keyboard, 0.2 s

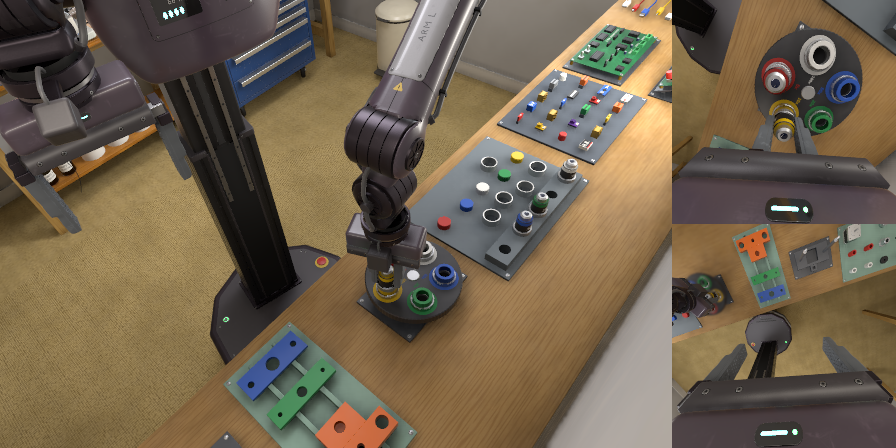R -250 323 336, 0 100 0, -83 0 -55, 110. L 19 644 425, 0 100 -1, 94 0 -35, 28. Base. Camera 1581, -8 76 64, 99 10 0

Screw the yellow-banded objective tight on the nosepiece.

L> z10
